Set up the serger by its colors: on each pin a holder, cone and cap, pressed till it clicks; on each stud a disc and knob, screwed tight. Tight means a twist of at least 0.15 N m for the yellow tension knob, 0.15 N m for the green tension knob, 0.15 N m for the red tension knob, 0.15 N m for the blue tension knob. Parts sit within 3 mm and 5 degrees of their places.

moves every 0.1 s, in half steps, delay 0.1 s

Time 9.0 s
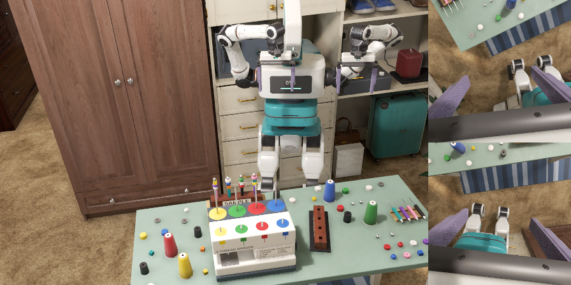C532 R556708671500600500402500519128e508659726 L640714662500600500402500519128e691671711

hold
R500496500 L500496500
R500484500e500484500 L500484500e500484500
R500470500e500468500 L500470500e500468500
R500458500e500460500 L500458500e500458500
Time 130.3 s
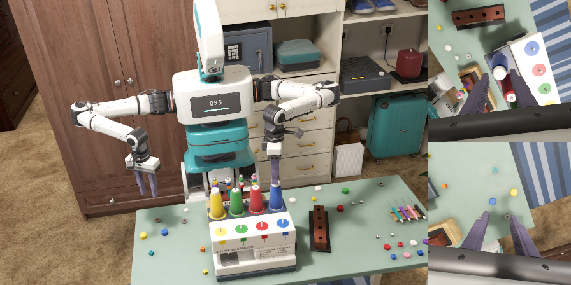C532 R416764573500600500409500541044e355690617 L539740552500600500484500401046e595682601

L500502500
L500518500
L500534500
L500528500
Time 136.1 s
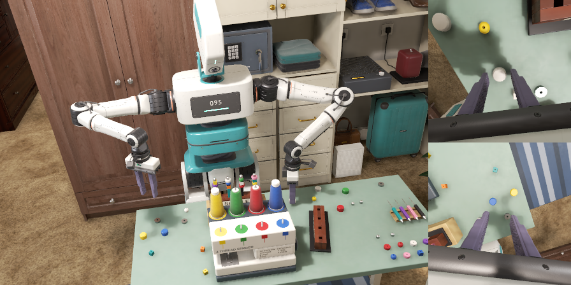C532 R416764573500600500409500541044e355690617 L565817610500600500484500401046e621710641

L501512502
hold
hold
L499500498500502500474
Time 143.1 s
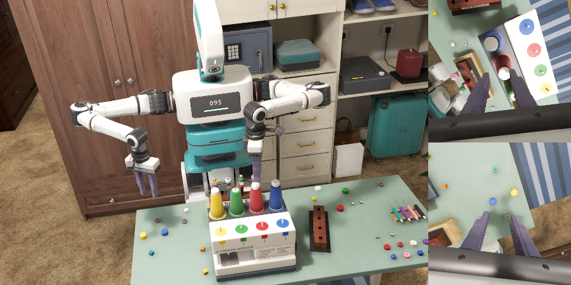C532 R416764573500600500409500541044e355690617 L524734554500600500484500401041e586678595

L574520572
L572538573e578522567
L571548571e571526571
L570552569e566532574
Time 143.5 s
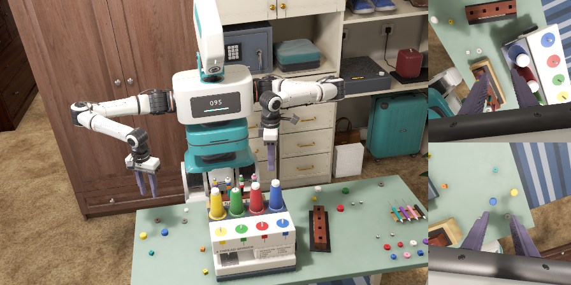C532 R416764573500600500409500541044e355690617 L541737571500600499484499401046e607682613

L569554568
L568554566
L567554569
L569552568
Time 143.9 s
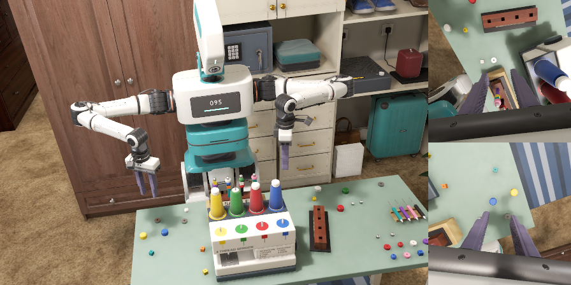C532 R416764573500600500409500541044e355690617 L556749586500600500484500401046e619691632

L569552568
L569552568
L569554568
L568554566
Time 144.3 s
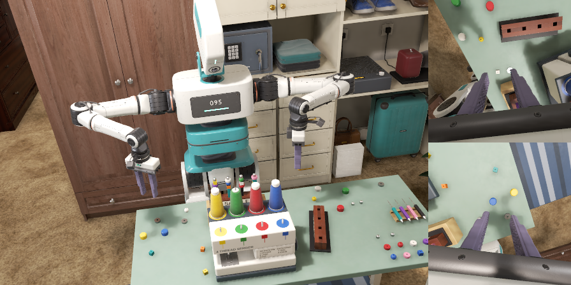C532 R416764573500600500409500541044e355690617 L571761601500600500483500401046e624698658

L565556565
L564560564e478514618
L561568559e472512603
L555576553e471504582
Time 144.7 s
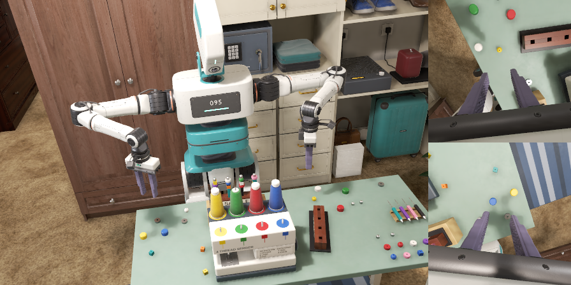C532 R416764573500600500409500541044e355690617 L585774615500600500484500401046e620701684

L549584547e476492560
L542592540e483490532
Re502494499 L532598532e499494506
Re502492499 L523602521e509500480
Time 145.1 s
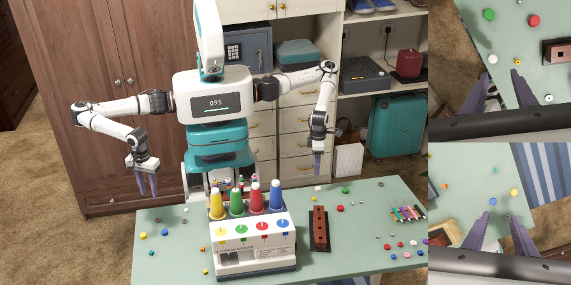C532 R416764573500600500409500541044e355690617 L594790624500600500483500401046e616700692

L515594512e517496459
L507576507e522494448
L502548503e517494456
L500520500e508498479
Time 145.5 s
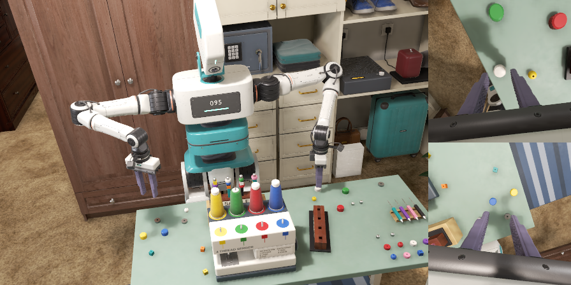C532 R416764573500600500409500541044e355689617 L598811628500600501483501401046e620699684

Le504500495
hold
hold
hold
L499510498
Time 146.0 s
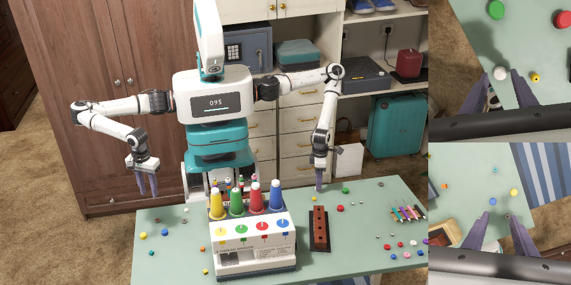C532 R416764573500600500409500541044e355689617 L598813628500600500484500401046e621699682

L499520498
L499524498
L500522500e509500473
L500514500
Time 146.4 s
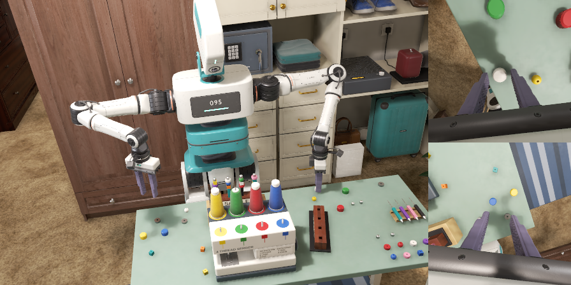C532 R416764573500600500409500541044e355689617 L598817627500600500484500401046e622699677

hold
hold
L500498500500500500474
hold
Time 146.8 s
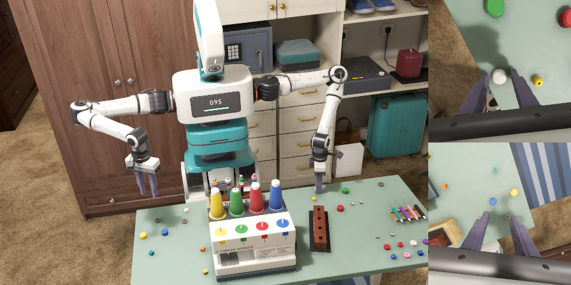C532 R416764573500600500409500541044e355688617 L598818628500600500484500401046e622699676

hold
hold
hold
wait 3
L495478496
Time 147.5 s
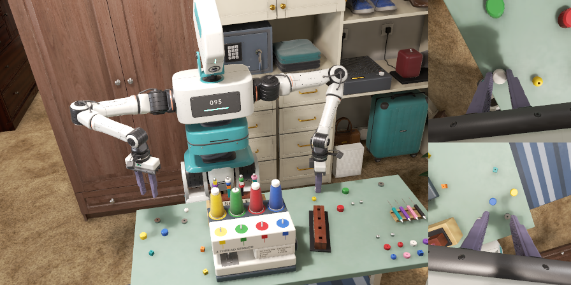C532 R416764573500600500409500541044e355688617 L598818628500600500484500401028e622699676

L486452490
L467436474
L448432459
L437432450
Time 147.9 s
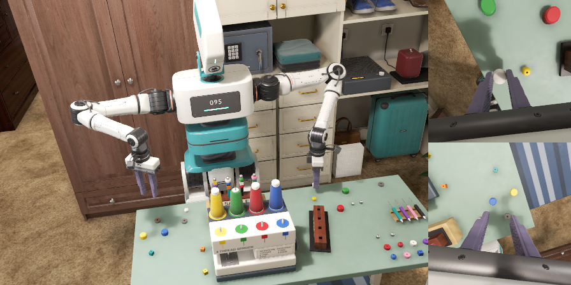C532 R416764574500600500409500541044e355688617 L592807623500600500484500401028e621698679

L434434447
L435434446
L435436446
L433438446
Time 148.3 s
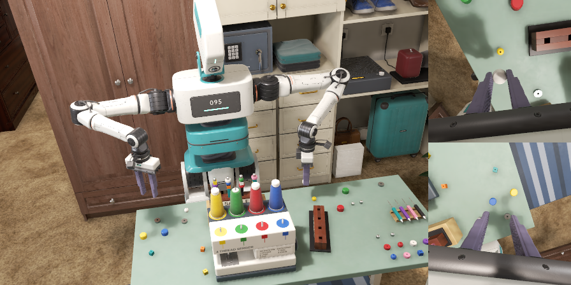C532 R416764573500600500409500541044e355688617 L579793612500600500484500401028e623700668

L433436446
L433436446
L433436446
L433436446
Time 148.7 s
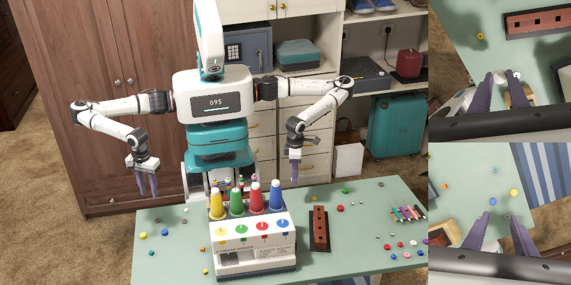C532 R416764573500600500409500541044e355688617 L562777598500600500484500401028e622699642

L434436445
L435438446
L434438447e459466417
L433436446
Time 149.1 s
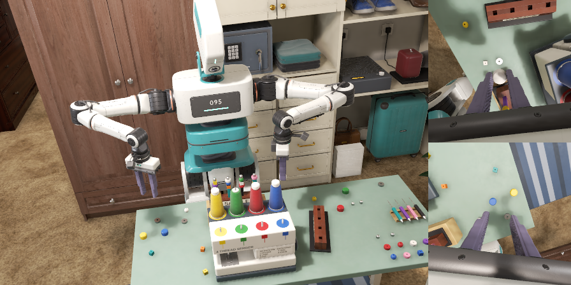C532 R416764573500600500409500541044e355689617 L548763586500600501484501401028e614694621

L433436446
L433436446
L434436445
L435436446
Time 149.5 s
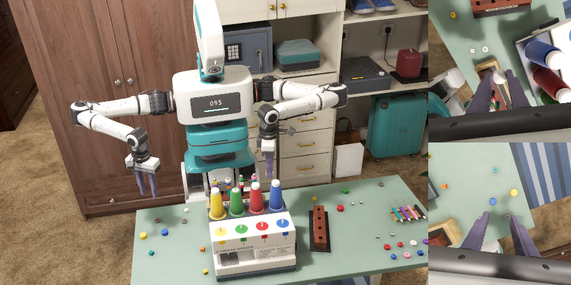C532 R416764573500600500409500541044e355689617 L533749574500600501484501401028e601686605

L435436446
L433438446
L432440444498500501500e426460461
L430444442
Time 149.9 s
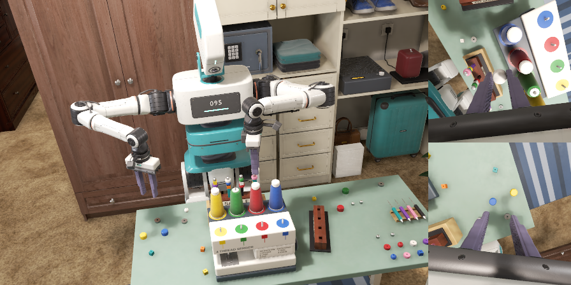C532 R416764573500600500409500541044e355689617 L520736564500600501484501401028e589681597

L428456442
L430490442
L439524449
L463548467
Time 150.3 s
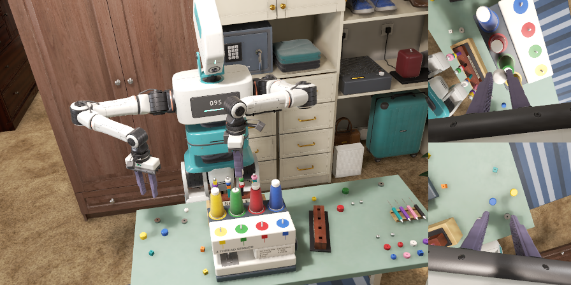C532 R416764573500600500409500541044e355689617 L505730551500600501484501401028e571675589

L487554487
L501538497
hold
hold
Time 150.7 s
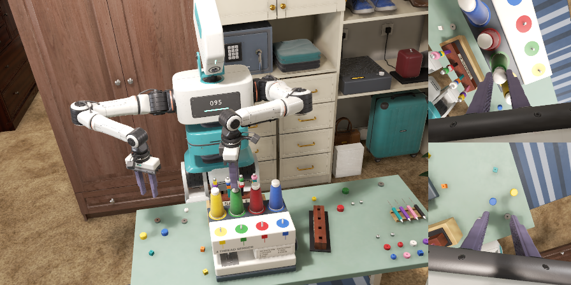C532 R416764573500600500409500541044e355689617 L502739548500600500484500401028e566680586

hold
L501506502
L501514502
L500520500
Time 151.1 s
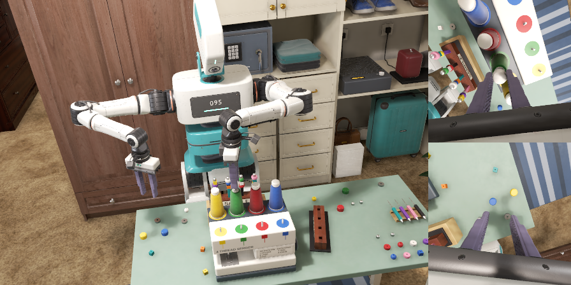C532 R416764573500600500409500541044e355689617 L502740549500600500484500401028e567681586

L500522500
L500526500
L500528500
L500526500
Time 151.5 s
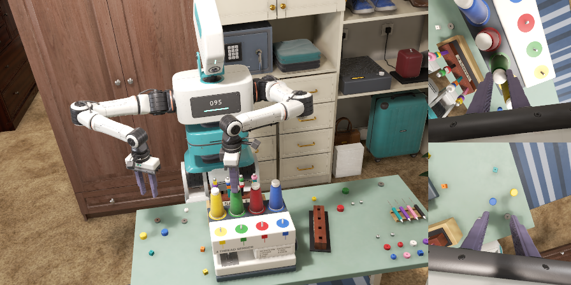C532 R416764573500600500409500541044e355689617 L502744549500600500484500401029e567683586

L500532500
hold
hold
hold
L500510500
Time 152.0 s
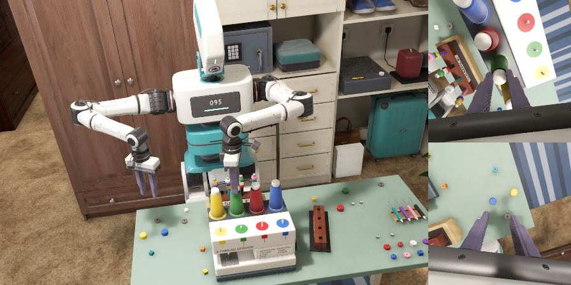C532 R416764574500600500409500541044e355689617 L502746548500600500484500401028e567683585

L500498500
L500496500
hold
hold
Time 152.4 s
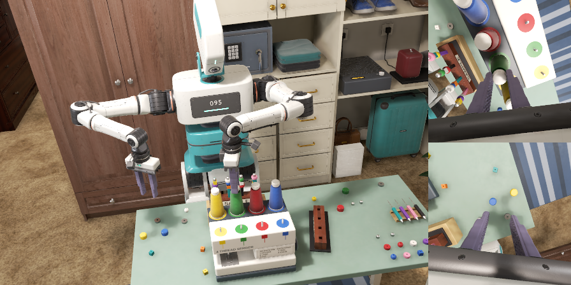C532 R416764573500600500409500541044e355689617 L502745548500600500484500401028e567683586

hold
L500488500
L501478502
L500476500
L500482500
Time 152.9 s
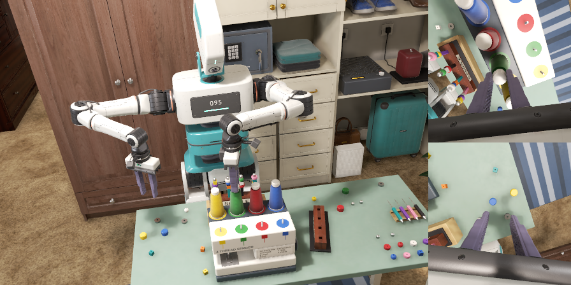C532 R416764573500600500409500541044e355689617 L502743549500600500484500401028e567682586

L500490500
hold
hold
hold
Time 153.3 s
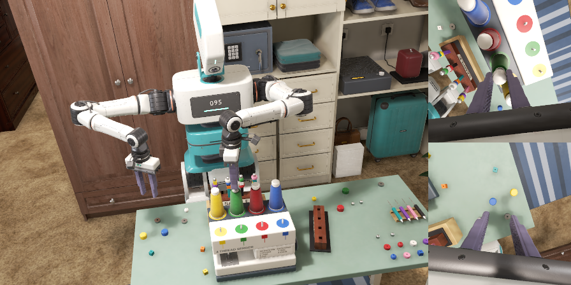C532 R416764573500600500409500541044e355689617 L502740549500600500484500401028e567681586

L500506500
L499512498
L499518498
L500520500
L500518500
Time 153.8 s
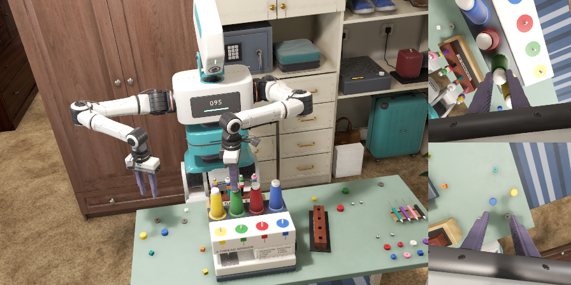C532 R416764573500600500409500541044e355689617 L502743548500600500484500401028e567682586

L500514500
L500508500
hold
hold
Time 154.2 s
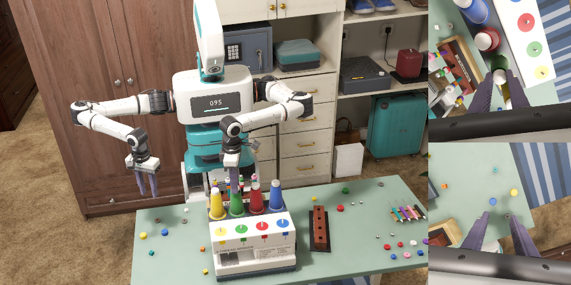C532 R416764573500600500409500541044e355689617 L502745548500600500484500401028e567683585

L500502500500500500513
hold
hold
hold
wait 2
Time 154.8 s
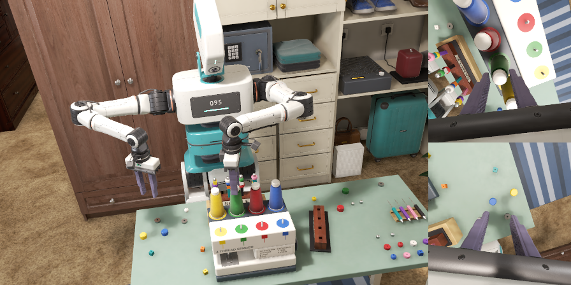C532 R416764573500600500409500541044e355689617 L502746548500600500484500401041e567683585

L500488500
L500468500
L500464500
L500478500
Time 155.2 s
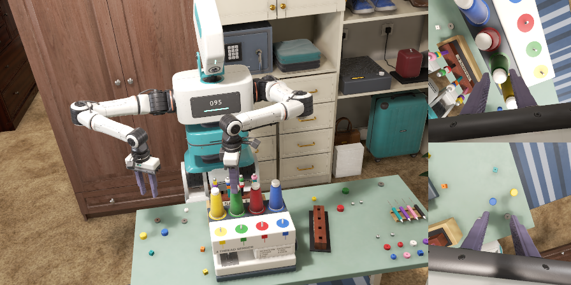C532 R416764573500600500409500541044e355689617 L502742548500600500484500401041e567682586

hold
L500498500
L500500500500500500460
hold
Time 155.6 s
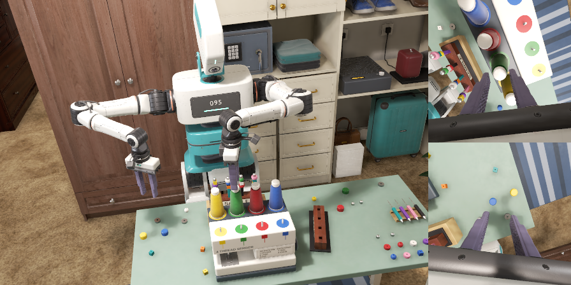C532 R416764573500600500409500541044e355689617 L502740548500600500484500401041e567681586

L500500500
hold
hold
hold
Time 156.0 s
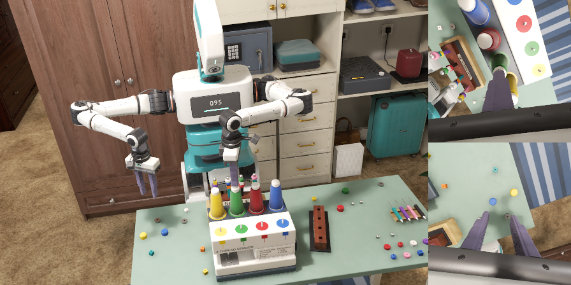C532 R416764573500600500409500541044e355689617 L502740548500600500484500401000e567681586

L500502500
L500510500
L500518500
L500520500
L500522500
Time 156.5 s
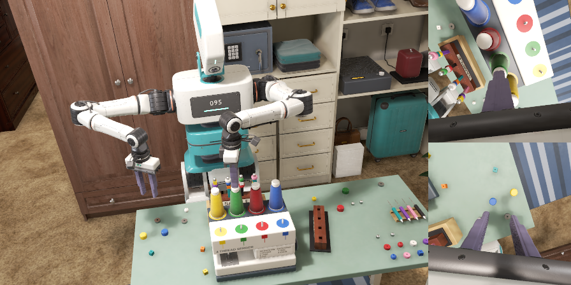C532 R416764573500600500409500541044e355689617 L502741549500600500484500401000e567681586

L500530500
L500536500
hold
L500532500
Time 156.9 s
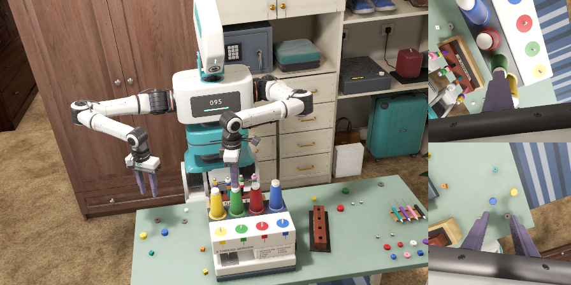C532 R416764574500600500409500541044e355689617 L502742549499600499484499401000e567682586

L500510500
L500490500502502499540
L500484500500500500540
L498488501500500500540
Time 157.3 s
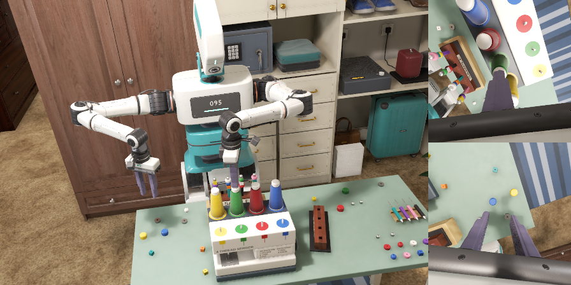C532 R416764573500600500409500541044e355689617 L502740548500600500483500401000e567681586

L500496500500500500540
L499500498500500500540
hold
hold
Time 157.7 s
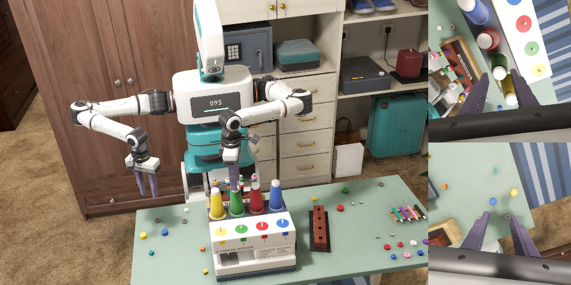C532 R416764573500600500409500541044e355689617 L502740548500600500484500401046e567681586

hold
L500504500
L500520500
L500534500
L502526499
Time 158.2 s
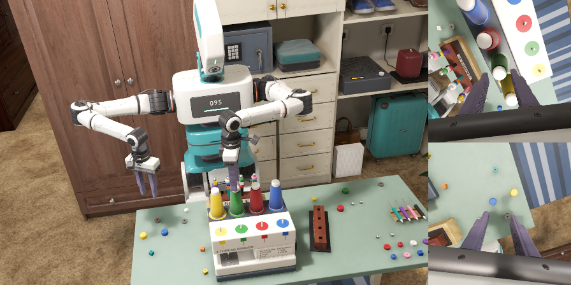C532 R416764573500600500409500541044e355689617 L502741548500600500483500401046e567681586

hold
L501500502
L499500503500500500474
L500500500
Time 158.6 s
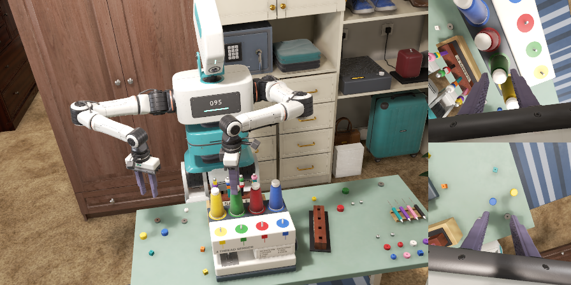C532 R416764573500600500409500541044e355689617 L502745548500600500483500401046e567683585

hold
hold
hold
hold
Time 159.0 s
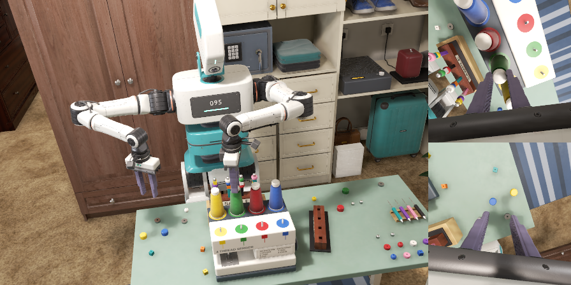C532 R416764573500600500409500541044e355689617 L502745548500600500484500401028e567683585

hold
hold
L500498500
L500496500
hold
hold
L500496500500500500513
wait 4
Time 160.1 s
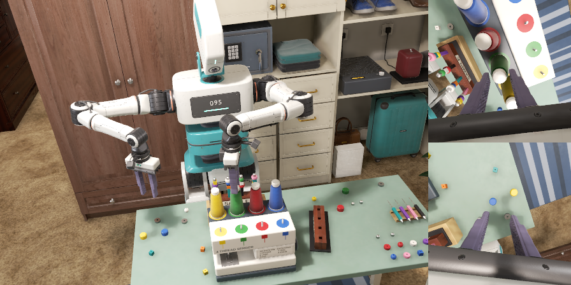C532 R416764573500600500409500541044e355689617 L502744548500600500484500401041e567683586

hold
L501488502500502500500
L502464503500504500500e499476506
L517448515500506500500
L542448537500508500500
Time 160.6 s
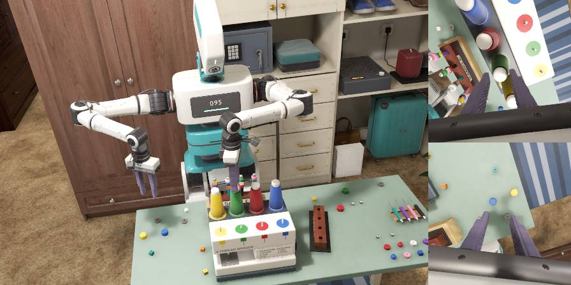C532 R416764573500600500409500541044e355689617 L502739549500600500481500402041e568679587

L564466557500512500500
L573496567500514500500
L574522569502514499500
L573534567502512499500
